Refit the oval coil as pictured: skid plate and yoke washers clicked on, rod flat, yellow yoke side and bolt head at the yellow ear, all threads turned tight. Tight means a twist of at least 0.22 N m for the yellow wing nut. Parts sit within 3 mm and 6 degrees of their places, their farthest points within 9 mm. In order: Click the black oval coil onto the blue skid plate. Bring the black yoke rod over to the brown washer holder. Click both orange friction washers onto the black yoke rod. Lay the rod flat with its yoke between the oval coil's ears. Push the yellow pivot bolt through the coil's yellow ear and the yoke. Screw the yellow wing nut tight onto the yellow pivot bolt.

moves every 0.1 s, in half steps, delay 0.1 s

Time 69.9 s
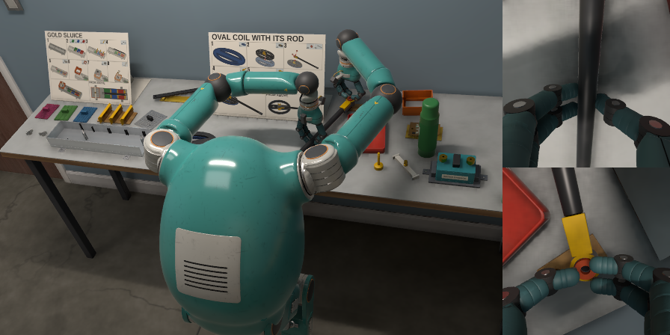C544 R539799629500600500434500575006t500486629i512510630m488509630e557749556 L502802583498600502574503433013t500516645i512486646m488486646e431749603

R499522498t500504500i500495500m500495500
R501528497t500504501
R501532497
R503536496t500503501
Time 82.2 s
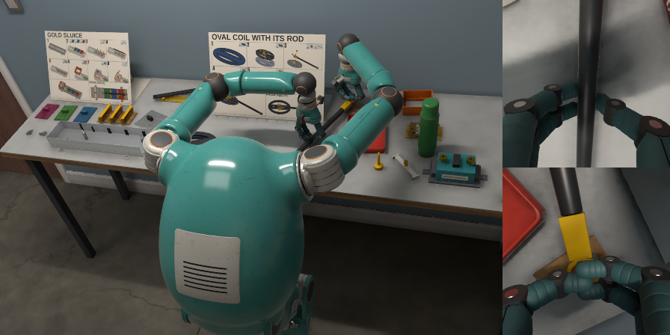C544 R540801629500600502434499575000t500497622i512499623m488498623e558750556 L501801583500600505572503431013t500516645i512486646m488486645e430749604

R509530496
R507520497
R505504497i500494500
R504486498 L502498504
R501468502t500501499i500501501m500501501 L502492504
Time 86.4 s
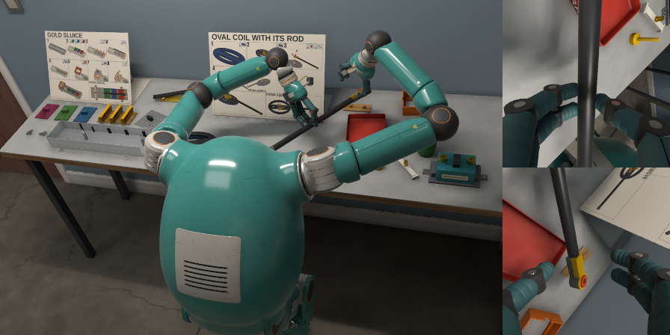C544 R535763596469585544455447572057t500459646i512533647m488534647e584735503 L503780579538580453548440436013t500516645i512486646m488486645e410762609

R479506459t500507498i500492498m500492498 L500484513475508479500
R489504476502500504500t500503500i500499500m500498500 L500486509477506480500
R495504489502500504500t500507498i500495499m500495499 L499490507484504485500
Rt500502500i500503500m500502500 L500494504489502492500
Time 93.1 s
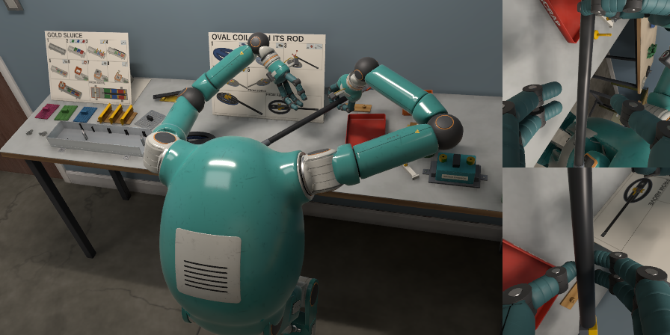C544 R525776596466581547455442568012t500484644i512513646m488513646e584740505 L496767591546560435532420449052t500535645i512466646m488466647e404764610

B480491489
B469486483
B459482479
B451479475
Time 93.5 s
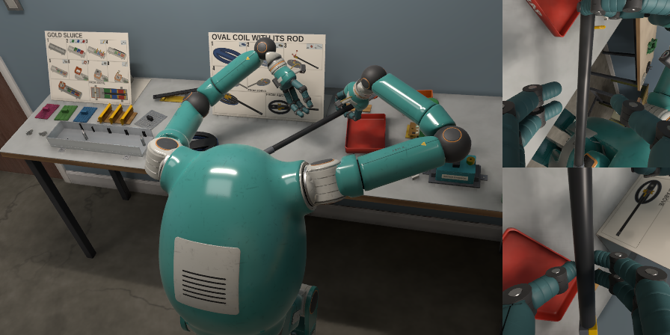C544 R531776579468581548459442570012t500484644i512513646m488513646e586740485 L502767575543560433530420447052t500535645i512466646m488466647e411764598

B445477472
B442475470
B440474469
B442475470
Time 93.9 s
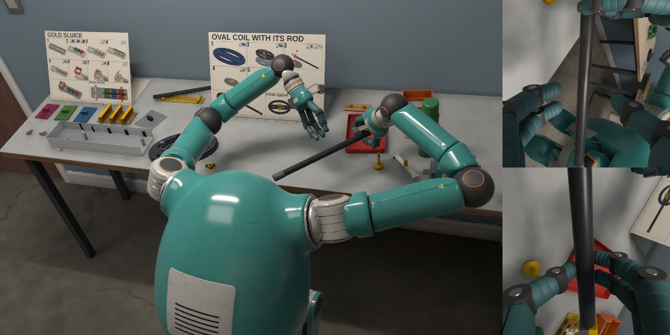C544 R541776543472581551465442573012t500484644i512513646m488513646e587740445 L511766542537561429525420445052t500535645i512466646m488466647e423764573

B444476471
B450479474
B457482477
B465485482
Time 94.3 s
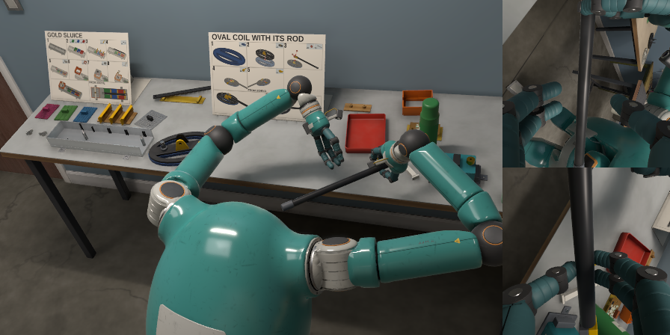C544 R547776510476581554471442576012t500484644i512513646m488513646e585740409 L517766511531561427520421443052t500535645i512466646m488466647e431764550

B475489487
B486493492
hold
hold
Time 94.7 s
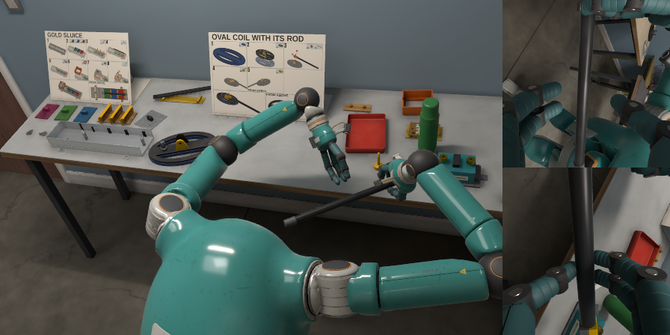C544 R548776499478581554473442577012t500484644i512513646m488513646e583740397 L519766501529561426519421442052t500535645i512466646m488466647e434764542

hold
hold
hold
hold
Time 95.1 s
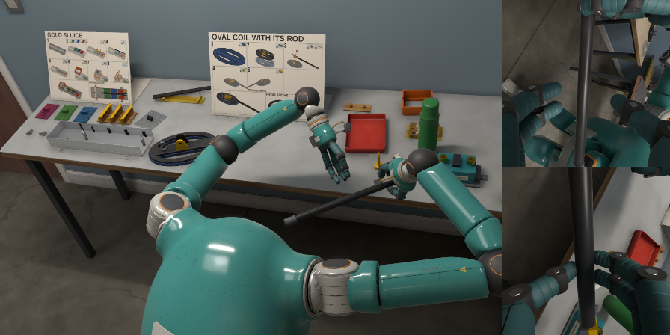C544 R548776500478581554473442577012t500484644i512513646m488513646e584740398 L519766502529561426519420442052t500535645i512466646m488466647e434764542

hold
R501498502501494497500 L503504505503498496500t500498500i500501500m500502500
R503496505501488497500 L503508512508496494500t500491499i500506499m500507499
R505492511502480495500 L508514521516494488500t500496500i500503500m500503500
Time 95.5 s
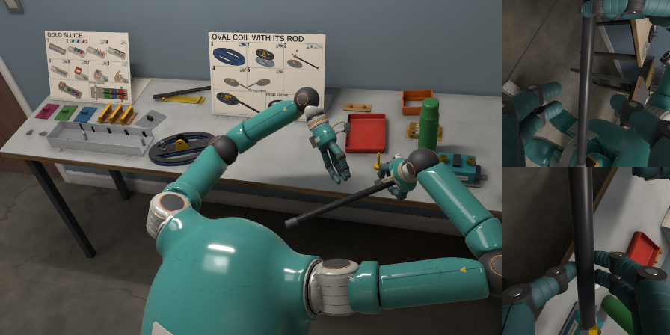C544 R548775500477581553469442575012t500484644i512513646m488513646e584740398 L519767503531562428518422441048t500532645i512468646m488468647e433764543

R508488516502472490500 L512520530523492483500t500489498i500509499m500509499
R510486517501466488500 L512524536524490480500t500503501i500499501m500498501
R510486517502464490500 L512526539526488479500
R510486517504466489500 L513526538527488478500m500496500
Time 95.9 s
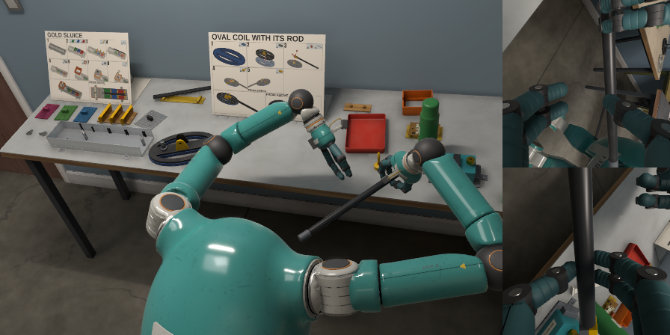C544 R550773504471582548448444564012t500484644i512513646m488513646e584743405 L522772511545568442512431428042t500530645i512471647m488471647e428765544

R509486515504466489500 L515526537527490478500t500503500i500498500
R509486515503464488500 L513528538526490479500
R508486518503464488500 L513528538526488479500
R508486518501466488500 L512528536526488479500
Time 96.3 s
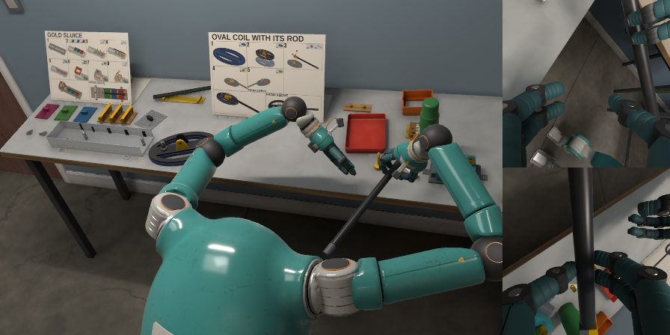C544 R552770507466584542428448546012t500484644i512513646m488513646e584745413 L525778520560569460509445417047t500532646i512469647m488469646e421768545

R508486518501466488500 L512528536527488478500
R508486518504464489500 L515528537527488478500
R510488517504464489500 L515528537526490479500
R508488516503466488500e493492536 L515528537526490479500
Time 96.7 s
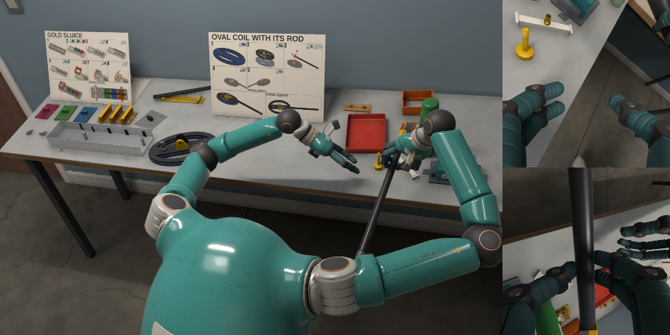C544 R554767511462586535415453523012t500484644i512513646m488513646e583746422 L529784528574565480508462408047t500533645i512469647m488469646e416773545

R504488514503466488500 L513528538527488477500
R501488511503464488500 L513528538527488477500
R500492509503464488500 L512530536526490479500
R497492508503466488500 L515530537526490479500
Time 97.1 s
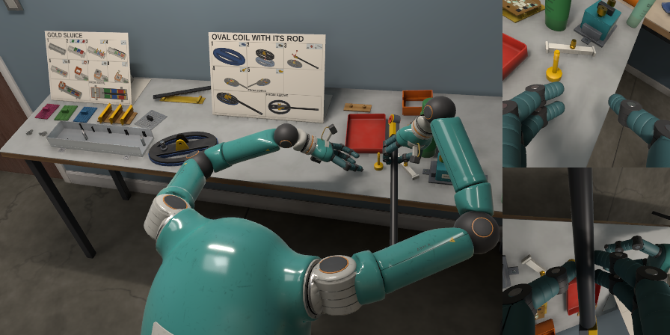C544 R554765513462589527408462498012t500484644i512513646m488513646e581745430 L532790537584554498511479403047t500533645i512469647m488469646e411780543

R494494505501466488500 L515528537527488478500
R490494502501466488500 L514528535526488479500
R487498500504464489500 L513526532522490481500
R484498499504464489500 L509520524517492485500
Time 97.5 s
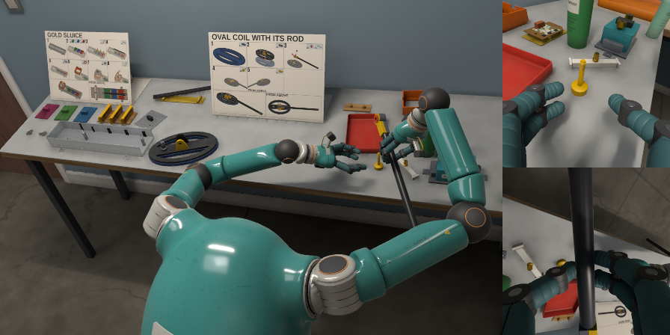C544 R552764514464591519409470472012t500484644i512513646m488513646e579744436 L536796545591539513517495402047t500533645i512469647m488469646e409789539

R482500495501466488500 L505512515511496490500
R479502492501466488500 L502506508506498495500
R474502492503464488500e495490509
R473504489503464488500e497478504
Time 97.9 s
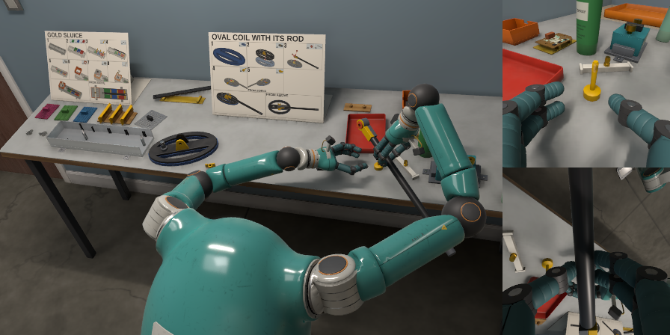C544 R548764512468594512417479448012t500484644i512513646m488513646e578743439 L536797547592534517519500402047t500533645i512469647m488469646e408793537

R472504487503466488500e498480501
R471504485503466488500e497488504
R471504485502464490500e496488506
R470504488502464490500e496480502
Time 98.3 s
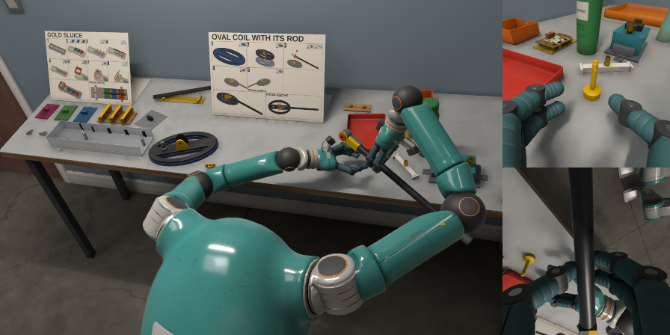C544 R542766509474596507433487427012t500484644i512513646m488513646e577740439 L536797547592534518519500402047t500533645i512469647m488469646e408793537

R470506488501464488500
R469506486503464488500
R471508485503466488500e498488505 L500502500
R471504485504466489500e496478500
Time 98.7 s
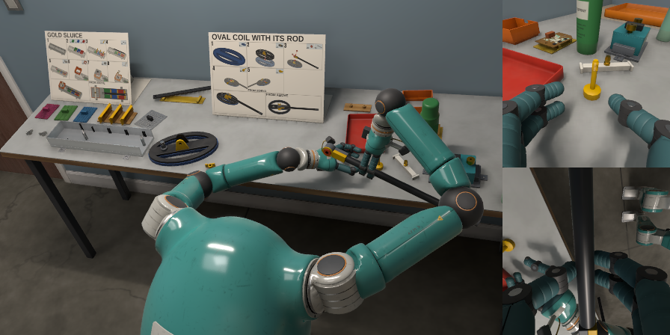C544 R535767506481598503454494412012t500484644i512513646m488513646e576737441 L536798547592534517519500402047t500533645i512469647m488469646e408793537

R471504485504464489500e495484504
R472504487503466488500
R474506488501468488500
R480504490501476493500
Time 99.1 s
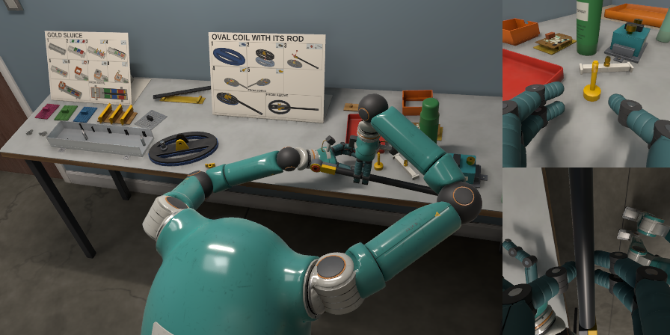C544 R530769502489599501478499403012t500484644i512513646m488513646e575735442 L536797547592534517519500402047t500533645i512469647m488469646e408793537

R486502493500486496500
R494500496501494497500
hold
R500498500500500500500
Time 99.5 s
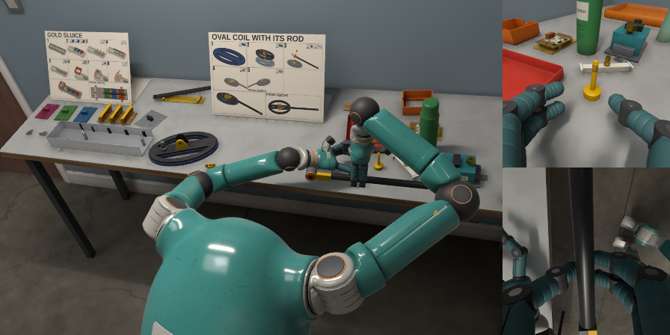C544 R528769502491600502484500401012t500484644i512513646m488513646e575735443 L536797547592534517519500402047t500533645i512469647m488469646e408793537

hold
hold
L506502499
L514506498
L526510494
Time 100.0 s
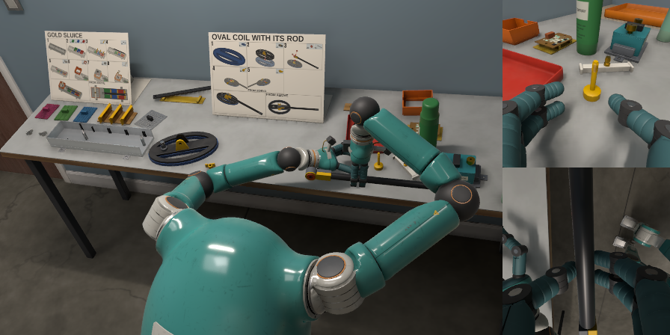C544 R528769502491600501484500401012t500484644i512513646m488513646e575735443 L538798547592534517519500402047t500533645i512469647m488469646e410793537

L533514495
L536516496500498500500
L532516498
L529514500
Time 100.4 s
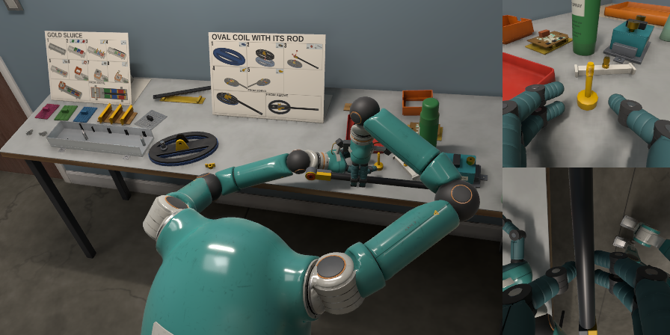C544 R528769502491600501484500401012t500484644i512513646m488513646e575735443 L545801546592534518519500402047t500533645i512469647m488469646e417795535

L526512503
L520510504
L514506502
L507504501
